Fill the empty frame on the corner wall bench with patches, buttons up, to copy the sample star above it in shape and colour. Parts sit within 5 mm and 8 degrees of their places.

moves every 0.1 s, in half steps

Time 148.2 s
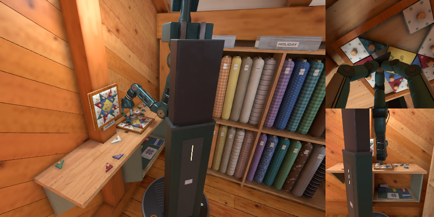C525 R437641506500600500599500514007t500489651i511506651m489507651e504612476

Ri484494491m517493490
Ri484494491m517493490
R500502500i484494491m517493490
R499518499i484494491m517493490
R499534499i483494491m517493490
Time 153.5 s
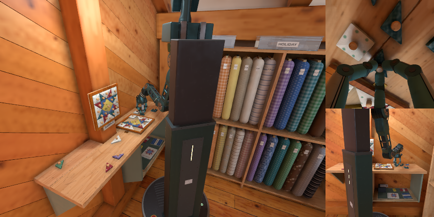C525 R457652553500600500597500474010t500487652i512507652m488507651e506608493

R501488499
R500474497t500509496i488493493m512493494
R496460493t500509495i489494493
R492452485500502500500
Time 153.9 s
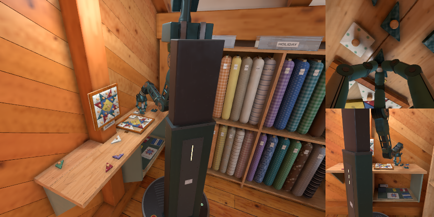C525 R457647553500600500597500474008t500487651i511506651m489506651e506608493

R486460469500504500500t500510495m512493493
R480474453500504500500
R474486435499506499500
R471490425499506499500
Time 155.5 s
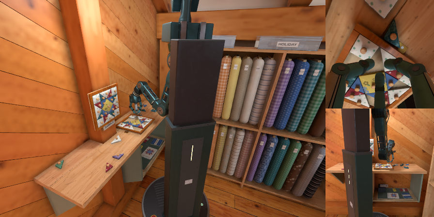C525 R448641533504600500595497469025t500478652i518510652m482510652e505611483

R511510555498494486500t500494500
R511510555498494486500
R511506549497494487500
R511504536499494490500
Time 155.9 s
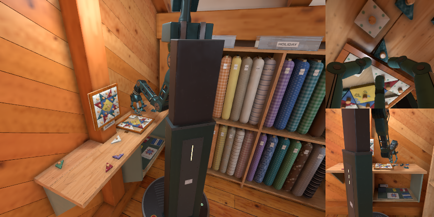C525 R451643543514599498595486473035t500474653i522513652m478513652e500607491

R507504523500496494500
R502502511
hold
hold
hold
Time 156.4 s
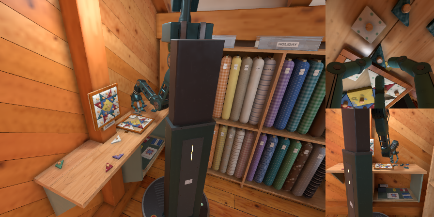C525 R451644546515599499595485474035t500474653i522513652m478513652e499606494

R503518500501500501500t500506500i496497500m505497500
R504534499501500504500t500512500i491495500m510494500
R506538498501500504500t500512500i490494500m510494500
R506528500504500504500t500502499i498499499m502499499
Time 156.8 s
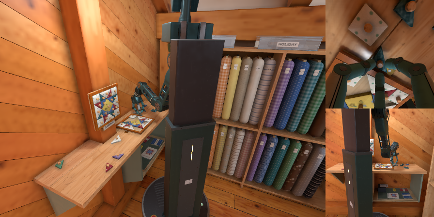C525 R452649546513599499596487474017t500484653i516509653m485509653e501607492

R504518499503500503500t500506497i492495496m508495496
R501510499t500503500i497498500m503498500
Rt500505499i495497499m505497499
Rt500508497i490494495m510494495
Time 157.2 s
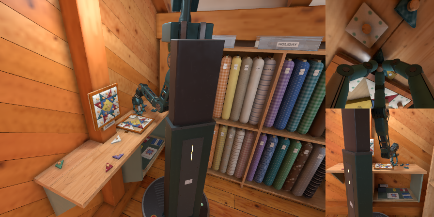C525 R452651546512599501596489474010t500487652i512507652m488507652e502608490

R500502500t500512493i484491490m516491490
R500498500
R500488500i486492491
R499474499
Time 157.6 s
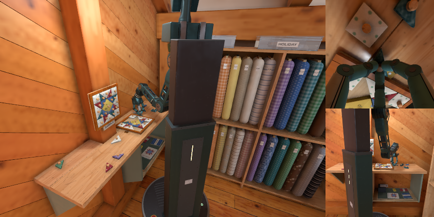C525 R452650546512599500596489474008t500488651i511506651m489506651e502608490

R498460491500502503500
R495456483
R489466467500506506500
R485482452501510510500
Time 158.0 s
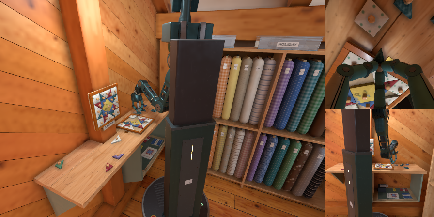C525 R451642541508600500595492471008t500488651i511506651m489506651e502608490

R485492444499512511500
R485494444499510511500
R487496455499508508500
R493498471500506506500
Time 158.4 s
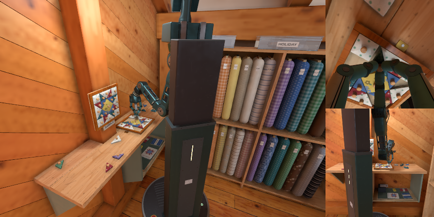C525 R448641530501600500593499464008t500488651i511506651m489506651e506611482

R497500487
R499500496
hold
hold
R500516500
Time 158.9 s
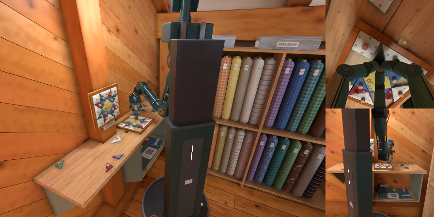C525 R447641529500600500593500463008t500488651i511506651m489506651e506611481

R500532500500502500500
R501536499
R500530500
R500520500
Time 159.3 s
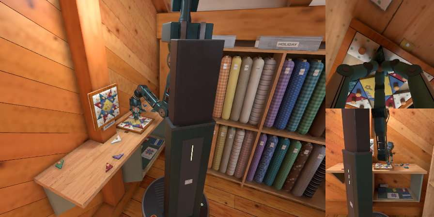C525 R447647529501600500593499463008t500488651i511506651m489506651e508612479

R499512501
R499510501
R499508501
R500504500
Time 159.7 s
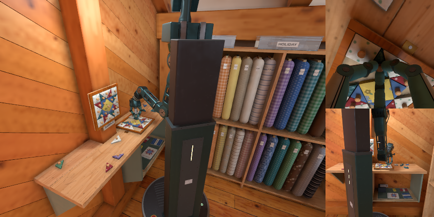C525 R447650529500600500593500463008t500488651i511506651m489506651e508612479

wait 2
R500502500500502500500t500506497i493496496m508496495
R500500500t500501500i499500500m501500500
Rt500499500i501500500m499500500
Rt500498500i501501500m499501500
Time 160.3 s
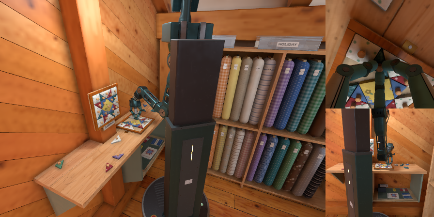C525 R447650529500600500592500462010t500487652i512507651m488507652e508612479

R501498501500498500500i502501500m498501500
R501496501t500497500i502501500m498501500
R500484500t500490500i508505500m492505500
R499472501i508505501m492505501
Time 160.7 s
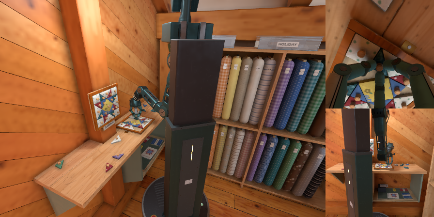C525 R447648529500600500593500463018t500482652i515508651m485509651e508612479

R499464511500504500500t500493501m493504501
R501466523500506500500t500497501i504502501
R503474546499512499500
R504482568497516497500t500499500m499501500
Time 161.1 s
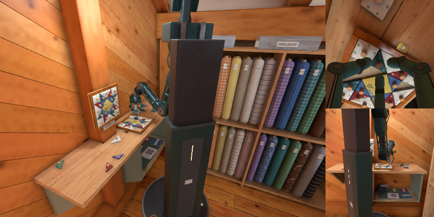C525 R447642534500600500591500458033t500475653i521512652m479512652e505611483

R507488593497522497500
R510490608497528497500
R514494616499530499500
R517498616500528497500
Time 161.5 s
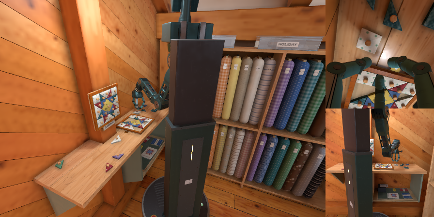C525 R450640555502600497582497442034t500474653i522513652m478513652e499605497

R523502613501526499500
R526504614503526500500
R528508614503524503500
R527510609504522502500
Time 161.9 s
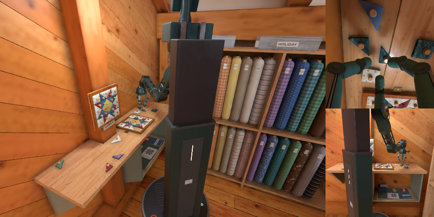C525 R455641579502600496570496428034t500474652i522513652m478513652e497596512

R519514598504520502500
R511516581505518503500
R503512558507516502500
R501508537506512500500
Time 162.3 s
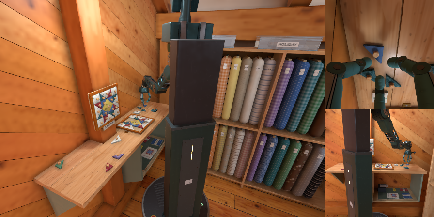C525 R458643597501600498559498419034t500474652i522513652m478513652e496585523

R499504517504506502500
hold
hold
hold
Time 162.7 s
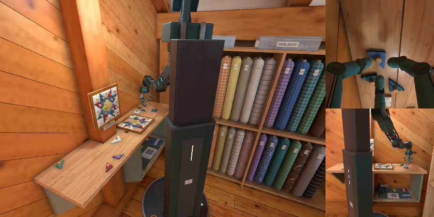C525 R458644599500600500557500418034t500474652i522513652m478513652e495584524

R496520501t500506500i496498500m505497500
R494536502t500511500i491495500m509495500
R496540501t500512500i490494500m510494500
R499532501t500502499i499499499m502499499
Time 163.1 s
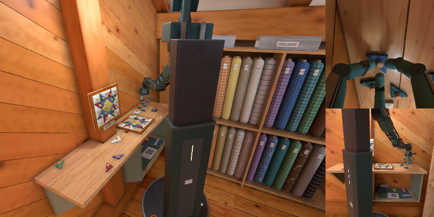C525 R457650599500600500557500418017t500484653i515509652m485509653e495582525

R500520500t500506497i493496496m508495496
R500508500t500503500i497498500m503498500
Rt500504499i495497498m505497498
Rt500507497i490494495m510494495
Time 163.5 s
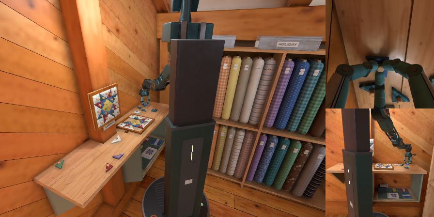C525 R457652599500600500557501418010t500487652i513507652m488507652e494582526

Rt500512493i484491490m516491490
R500500500t500511494
R501490499m514492491
R501476499
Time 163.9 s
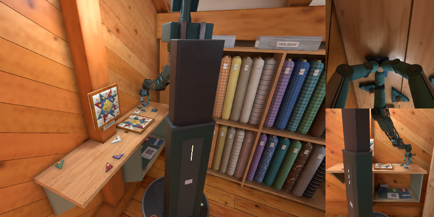C525 R457651599500600500557500418008t500488651i512507651m490506651e495582526

R502460493500496500500
R502454485500492500500
R502464472500484500500
R501478462499478499500
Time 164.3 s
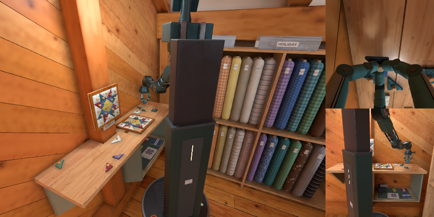C525 R457643596500600501562501422008t500488651i512507651m490506651e496587522

R499486450499470499500
R495488440497464500500
R494490436497462500500
R493490437499462499500
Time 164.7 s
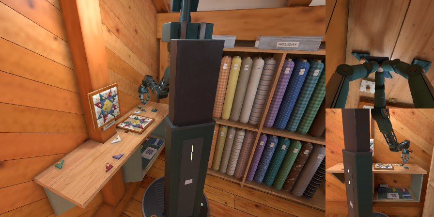C525 R457640585500600500579500439008t500488651i512507651m490506651e499594515

R490492437500462500500
R487496437499460501500
R487498437497460500500
R487498437497462500500
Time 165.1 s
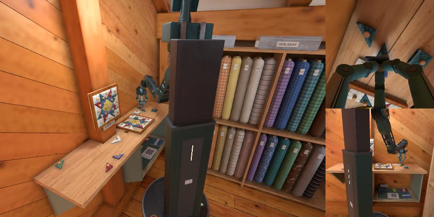C525 R454639571500600500593500463008t500488651i512507651m490506651e500599508

R485498438499462499500
R487498440499462499500
R487498440499462501500
R485500438499462501500
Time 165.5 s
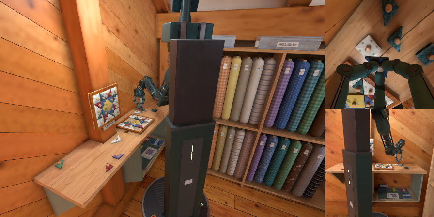C525 R451639558500600500600500490008t500488651i512507651m490506651e500602503

R487500437499462499500
R487498437499462499500
R488500438499462501500
R487502440499462501500
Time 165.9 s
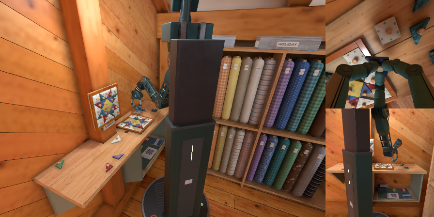C525 R449639545500600501598500518008t500488651i512507651m490506651e500605497

R487504440499462499500
R488504438499460499500
R488506438499462501500
R488508438499464501500
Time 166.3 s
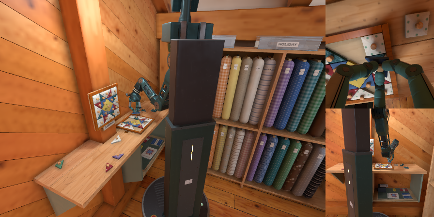C525 R446640532500600500589500545008t500488651i512507651m490506651e500607492

R489506445500466500500
R491506457500472500500
R495504470497480500500
R497502481497488500500
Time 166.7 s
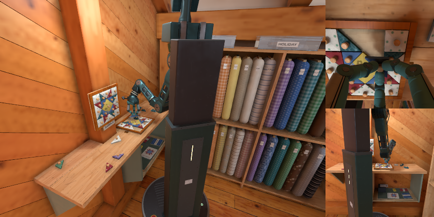C525 R444641523500600500578500562008t500488651i512507651m490506651e500608489

R498502491500494500500
hold
hold
hold
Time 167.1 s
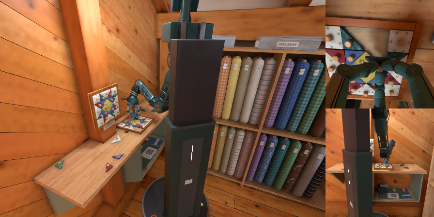C525 R444641521500600500576500564008t500488651i512507651m490506651e500608488

R499516499
R497532500500502500500
R499536499
R500530500
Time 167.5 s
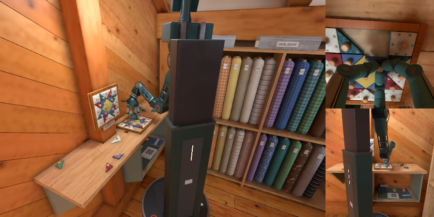C525 R443646521500600500577500564008t500488651i512507651m490506651e501609487

R501520499
R503512500
R503508500
R500508500
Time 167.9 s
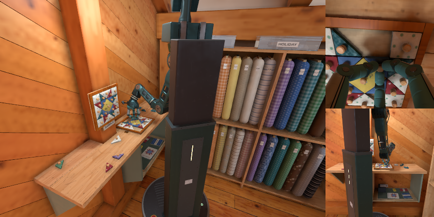C525 R444649521500600500577500564008t500488651i512507651m490506651e502609486

hold
R500502500
hold
hold
R500500500500502500500t500505498i492495496m507496497
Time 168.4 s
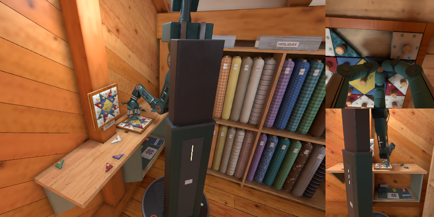C525 R444650521500600500577500564008t500488651i512507651m490506651e502609486

Rt500501500i499500500m501500500
Rt500499500i501500500m499500500
R500500500t500498500i501501500m499501500
R500498500t500498499i502501499m498501499
R500494500t500497500i502501500m498501500
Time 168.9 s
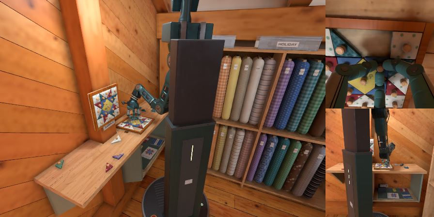C525 R444650521500600500578500563012t500486651i514508651m488507651e502609486

R500484500500498500500t500491500i508505500m491505500
R500472500t500490501i507504501m492505501
R499466508500502500500t500492501i506504501m493504501
R500466521500506503500t500496501m496502501
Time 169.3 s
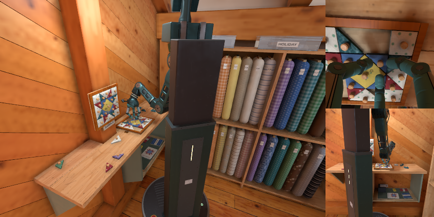C525 R444645522500600501577500563030t500476652i520512652m480512652e501609488

R505474541501508504500
R512482562503508503500
R519488582503510503500
R527492594501510504500
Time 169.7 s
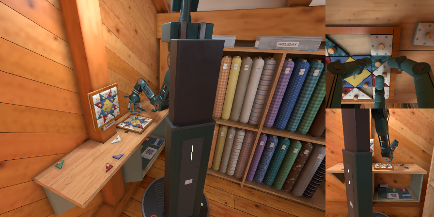C525 R446640534497600502581501558033t500475652i522512652m478513652e500606494

R533496601503508503500
R538500600501506501500
R536508599499502499500
R532514597499498496500
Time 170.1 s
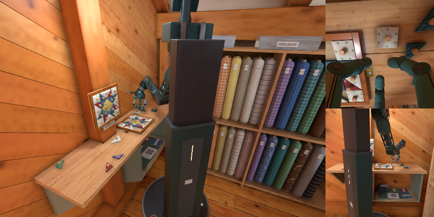C525 R453641555496600501584503555033t500475652i522512652m478513652e500600507

R524516588499496496500
R520514573499496496500
R514508552499498496500
R509504532
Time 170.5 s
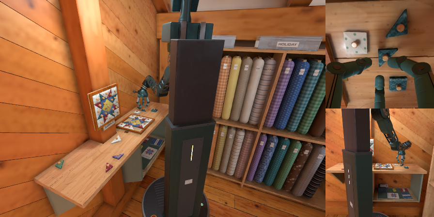C525 R458644570499600500582501557033t500475652i522512652m478513652e499590520

R505502514501500499500
hold
hold
hold
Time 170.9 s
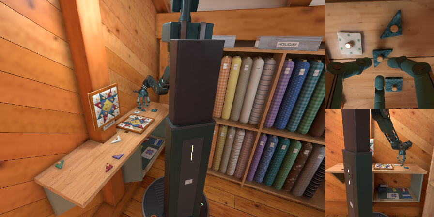C525 R458644572500600500582500557033t500475652i522512652m478513652e499588521

R496520501t500502500i499499500m502499500
R494538502t500507500i494496500m506496500
R497540503t500511500i491495500m510494500
R497530503t500511500i490494500m510494500
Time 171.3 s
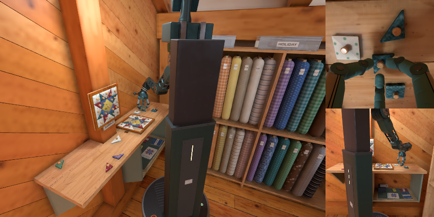C525 R458650573500600500582500557022t500481652i517510652m483510652e498588522

R499518501t500502499i497498499m503498499
R500510500t500506497i491495495m509495495
Rt500500501i499500500m501500500
Rt500505499i494496498m506496498
